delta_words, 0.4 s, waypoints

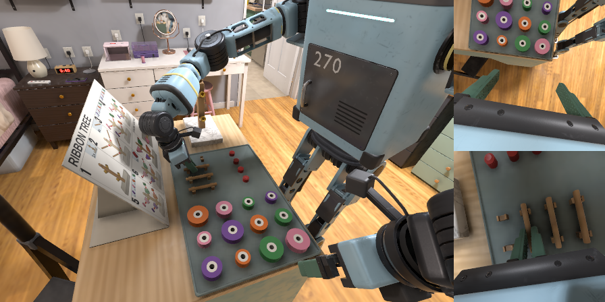R -97 506 541, 40 90 16, 32 2 -95, 9. L 190 339 159, -9 93 36, 97 0 22, 110. Base. Camera 530, 2 62 78, 100 -4 0

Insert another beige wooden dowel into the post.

R left 2 up 16 away 6 tipaway 0 close 9 L right 0 B500500500
